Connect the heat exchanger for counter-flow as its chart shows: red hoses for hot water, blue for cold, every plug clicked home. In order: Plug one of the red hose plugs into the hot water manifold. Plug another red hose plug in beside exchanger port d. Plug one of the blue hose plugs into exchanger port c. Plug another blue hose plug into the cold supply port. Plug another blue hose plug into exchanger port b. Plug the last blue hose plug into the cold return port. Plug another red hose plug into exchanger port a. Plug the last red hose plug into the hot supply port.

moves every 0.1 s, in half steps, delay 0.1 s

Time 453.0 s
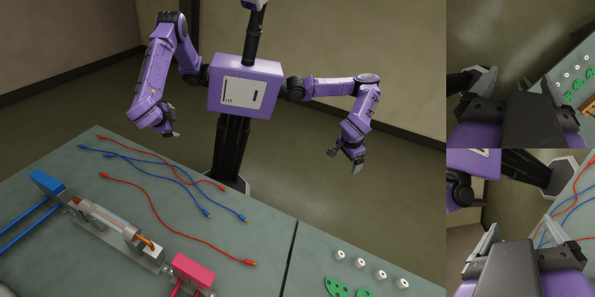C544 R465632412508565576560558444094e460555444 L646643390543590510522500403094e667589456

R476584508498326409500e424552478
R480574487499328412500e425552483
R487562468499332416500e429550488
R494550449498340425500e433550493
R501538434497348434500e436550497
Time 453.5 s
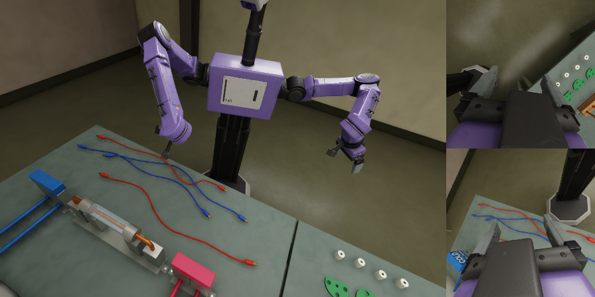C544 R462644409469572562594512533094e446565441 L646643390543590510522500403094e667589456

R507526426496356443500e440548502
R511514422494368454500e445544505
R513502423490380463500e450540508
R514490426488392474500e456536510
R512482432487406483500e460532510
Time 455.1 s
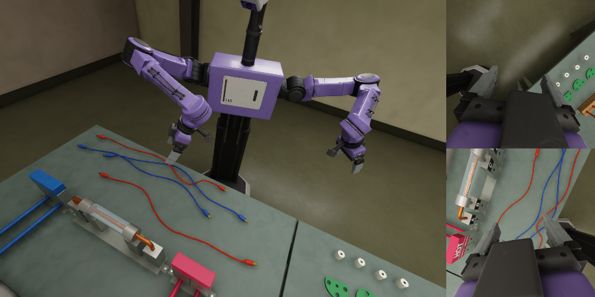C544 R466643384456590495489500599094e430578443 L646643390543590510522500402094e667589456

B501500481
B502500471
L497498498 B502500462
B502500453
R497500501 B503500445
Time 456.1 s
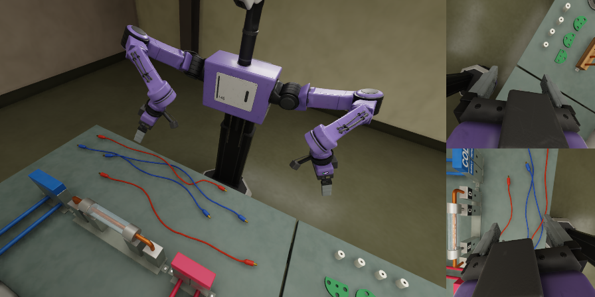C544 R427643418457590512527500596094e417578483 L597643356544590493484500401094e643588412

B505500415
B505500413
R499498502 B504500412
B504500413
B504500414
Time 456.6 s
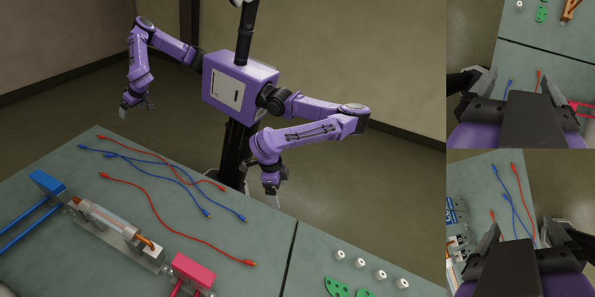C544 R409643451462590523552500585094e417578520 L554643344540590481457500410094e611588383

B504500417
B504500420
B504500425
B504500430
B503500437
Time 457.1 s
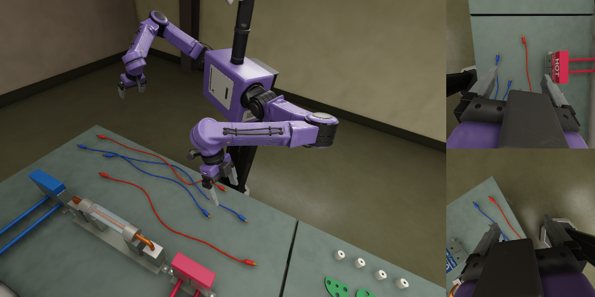C544 R400643490471590533575500566094e427578551 L507643345533590470432500426094e576588366

B503500444
R501500498 L503498499 B503500452
B502500460
B502500469
L503500499 B501500479
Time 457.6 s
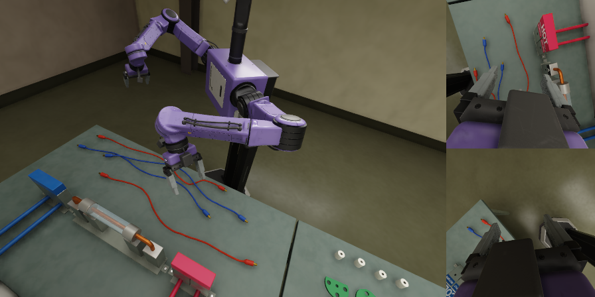C544 R400643509476590537584500555094e437578567 L486643350528590466423500437094e554588361

R501498498 L504500498 B501500488
R502500497 L504502498 B503500496
R502498497 B514500500
L501502498 B529500501
B545500500
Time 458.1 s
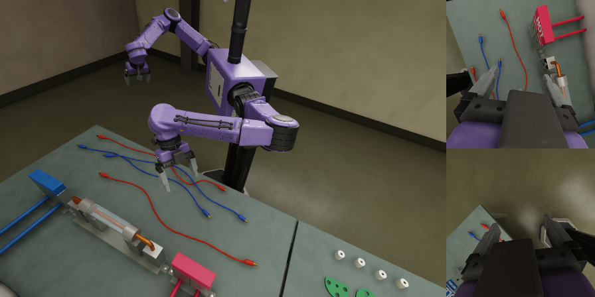C544 R397642510476589537585501553094e433578567 L480642349527590465422499438094e547589359

B555500499
B559500499
B555500499
B546500499
B533500499
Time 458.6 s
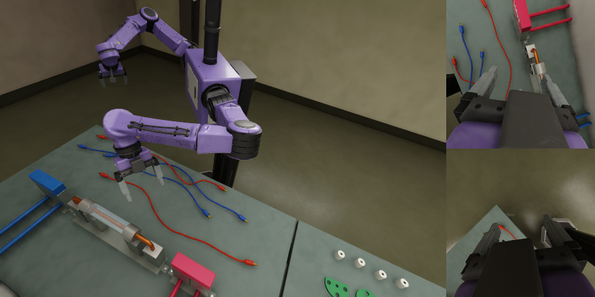C544 R368644500477590538585499553094e407578558 L451643339528590465421500438094e521589350

B517500500
B505500505
B500500516
B501500531
R500500496 L504500498 B503500544
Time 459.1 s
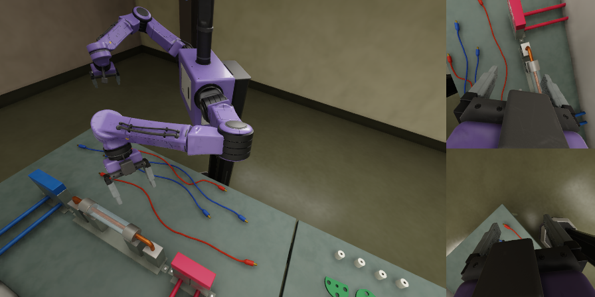C544 R365643494475590537583500556094e400578553 L454642337529590466424500435094e521589349

B504500555
B505500565
R499500497500498500500 L503500499500498500500 B506500572
B507500577
R503498499 B506500580
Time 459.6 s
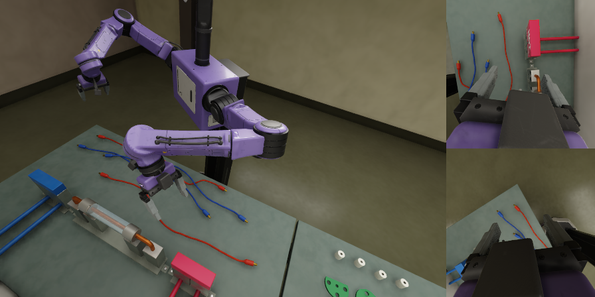C544 R363643460467590530567500574094e384578526 L486643328536590474441500419094e549589356

B506500582
R501500498 B506500580
B506500575
B505500569
B505500560
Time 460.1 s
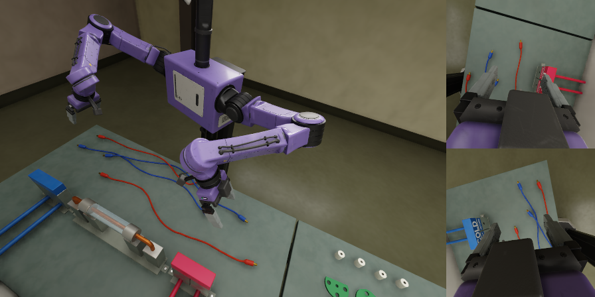C544 R372643419460590519542500591094e373578491 L529643329542590486468500405094e578589372

B504500550
R498500503 B503500538
L496500500 B502500525
R497500505 B501500511
R497500505500502500500 L496498500
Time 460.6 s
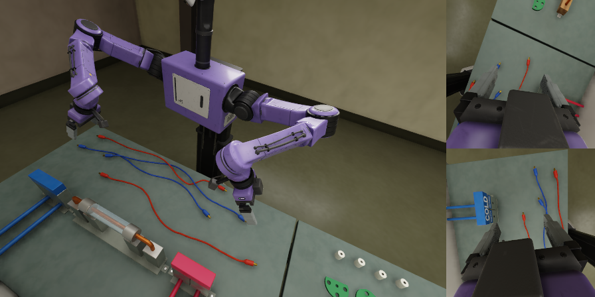C544 R378643406458590515533500594094e372578475 L542643332543590490477500403094e590589382

hold
hold
hold
hold
R500514500500500500497 L503514495500500500497e502514497
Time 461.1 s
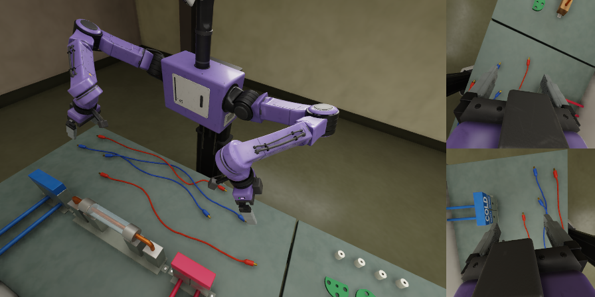C544 R377643407458590515534500594094e372578476 L542643332543590490477500403094e589589382

R500532500500500500487 L504532490500500500487e504532490
R500564500 L507564481e503552483
R501592498500500500490 L511592471500500500490e503554483
R504616498 L515618465e497548482
R504630498500498500490 L517630459500500500490e490536479
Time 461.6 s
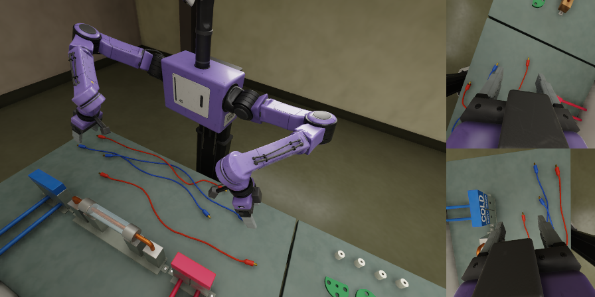C544 R378657406458589515534500594061e370583473 L544658327544589490477500403061e589596379

R503636499 L517636459
R502638501498498499490 L517638459500500500490
R503638499 L517638459
R503638499498500499490 L515638457499502502490
R502634497 L514636459
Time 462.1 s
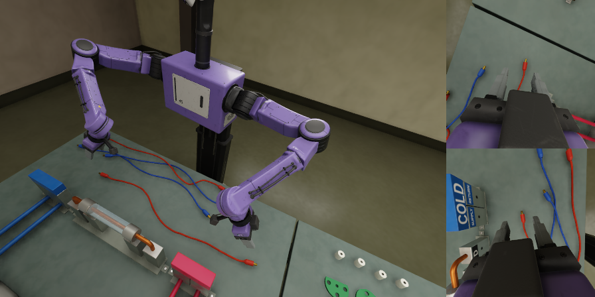C544 R378684406458590515534500594041e368596466 L547684319544589491478501403041e583600373

R503626499500500500497 L515628462498502503497
R503602499 L510606469
R502576501 L508578477
R502546501 L504546486499500502500
hold
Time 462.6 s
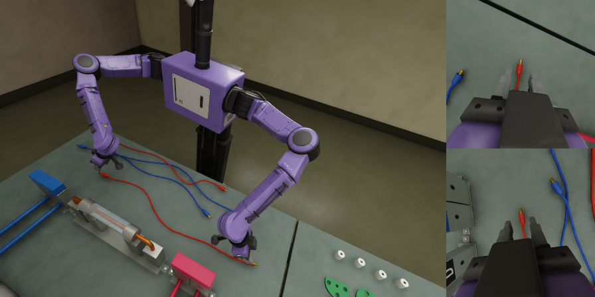C544 R378701406458589515534500594038e369607461 L549701314544590490477500403038e576604367

hold
hold
hold
R497510501 L502510501
R494522501 L504522500
R491544504500498500500e499530497 L509544501
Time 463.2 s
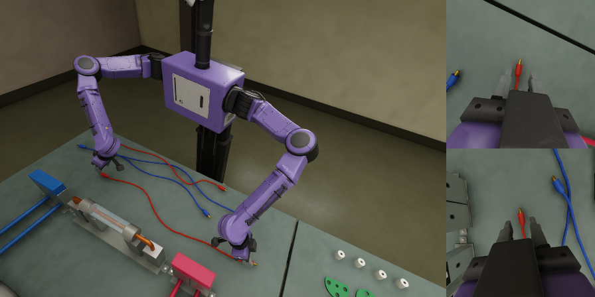C544 R378703406458590515534500594038e369608460 L549703314543590490477500403038e575604366

R489560502e502542497 L510560499e492518495
R491570504 L509570501
R492568502 L506568502
R496556502 L502556501
R499540502 L500538500
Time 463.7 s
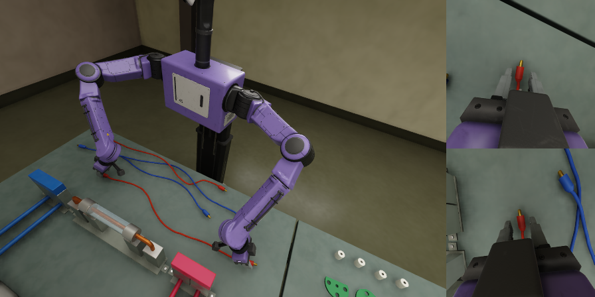C544 R376715406458589515533500594038e370616459 L551715314543590490477500403038e571609363

R500522500 L500522500
hold
hold
R500500500500500500462 L500500500500500500462
L500500500
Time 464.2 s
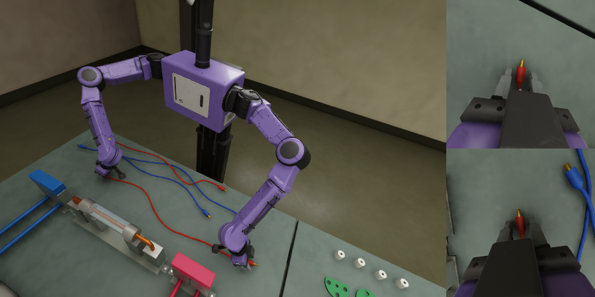C544 R376718406458590515533500594032e371617459 L551718314543590490477500403026e570611363

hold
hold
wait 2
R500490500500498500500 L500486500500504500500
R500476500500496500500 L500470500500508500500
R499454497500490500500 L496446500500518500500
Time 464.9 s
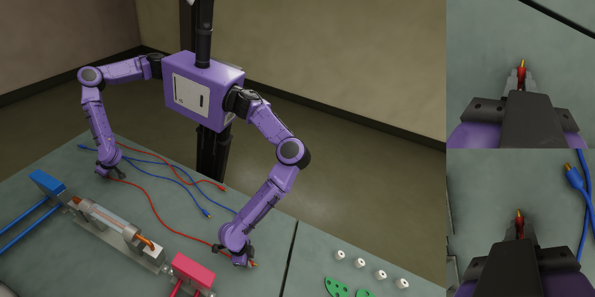C544 R376717406458590515532500595016e371617459 L551716313543590489476500403016e570610363

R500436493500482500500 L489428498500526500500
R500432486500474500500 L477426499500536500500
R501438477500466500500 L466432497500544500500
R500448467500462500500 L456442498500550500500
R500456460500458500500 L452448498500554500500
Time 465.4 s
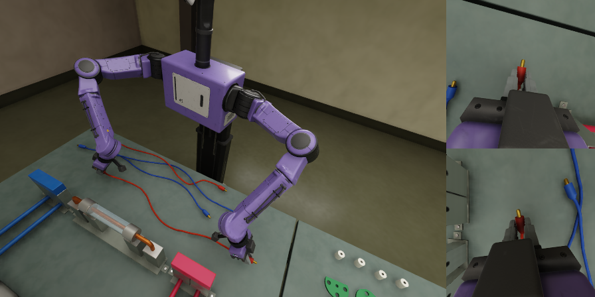C544 R376705403456590507515500599017e369608461 L546703313539590480454500411016e577604367

R500460455500456500500 L449452498500554500500
R502462456500454500500 L448456500500554500500
R502464456500454500500 L444466502500554500500
R503466457500454500500 L438476504500556500500
R504472456500454500500e500490504 L434490508500556500500
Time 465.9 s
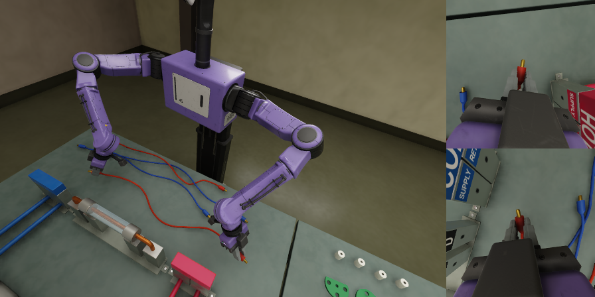C544 R377698395456590494485500599017e369603462 L536696313529590467425500434016e580601370

R510478454500454500500 L429498507500556500500
R517488451500454500500 L428502509500554500500
R522496450500454500500 L428504509500554500500
R527502451500454500500 L429504512500554500500
R529504450498454499500 L429506512500556500500
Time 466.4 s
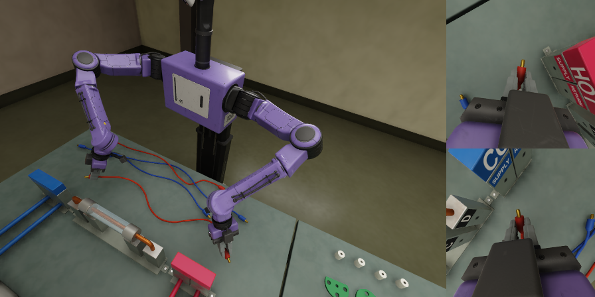C544 R379695386460590481456499590017e370603460 L523696315516590458406500465016e577601368

R531506451498454499500 L428504513500556500500
R531508451498454499500 L428506513500556500500
R530510453500454500500 L428506513499556502500
R529512454500454500500 L429508512501554503500
R525518457500454500500 L433516509502554501500
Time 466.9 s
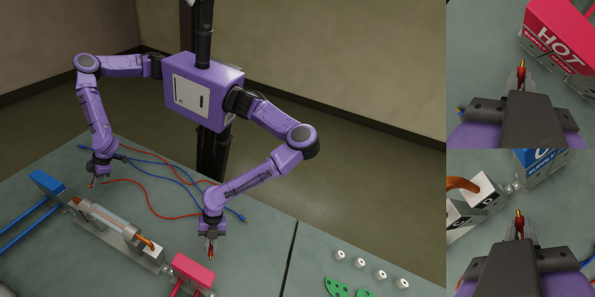C544 R386697375469590469429500570017e372604457 L507697317498589455400500506016e573599366

R520526461500454500500 L436524504502554501500
R516534463498456499500 L441532500500554500500
R511536467498458499500e503530492 L447536497499552502500e472512485
R510530473498466499500e502528494 L457532497499542502500e481518488
R507522481500474500500 L471524498500532500500e486516491
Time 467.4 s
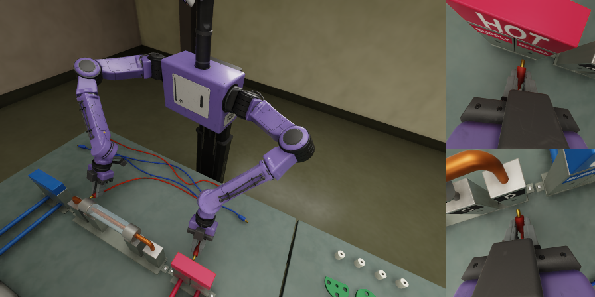C544 R388703369478590462413500550017e373608455 L497703317484590458407500536016e567600363

R505512489 L482514498e492508495
L492506502500510500500e490502496
L497502501e498502499
hold
hold
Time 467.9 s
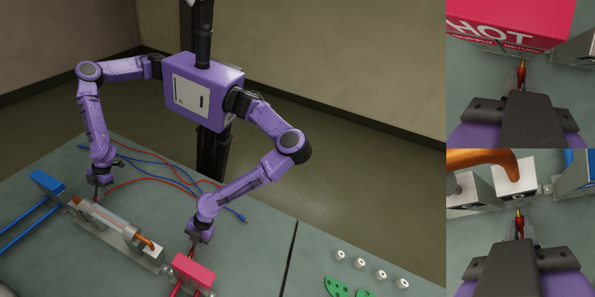C544 R389704367480590460410500544017e373610455 L495704317481590460410500544016e566602362

hold
L504500493
L506500487
L505500482
L503500481
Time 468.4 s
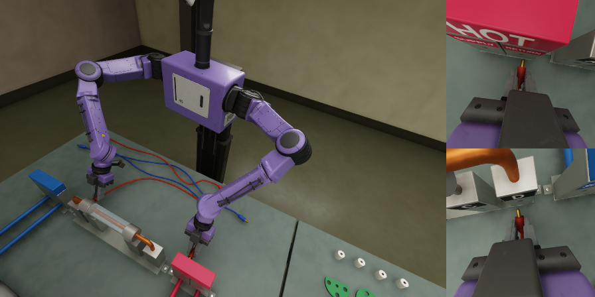C544 R389705367480590460410500544017e373610455 L496705315481590460410500544016e566602362

L497500482
L495500482
L491500480
L489500476
L486498470
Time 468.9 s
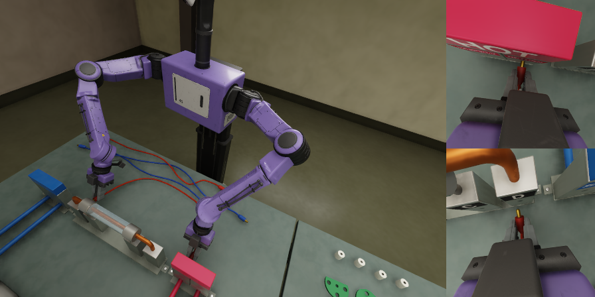C544 R389704368480589460410500544017e373610455 L495705313481590460410500544016e564602361

L481498459497500501500
L477498447496500502500
L475498446493500503500
L474498443
L479498451
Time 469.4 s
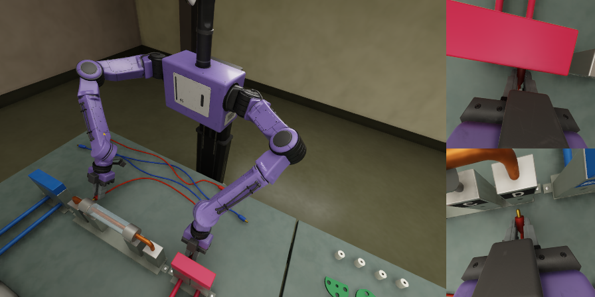C544 R390704369480589460410500544017e373610455 L494704310482591462410500543016e560602360

L477498450
R495508490 L478498453
L485500464
L491500480491500504500
L496500491493500503500
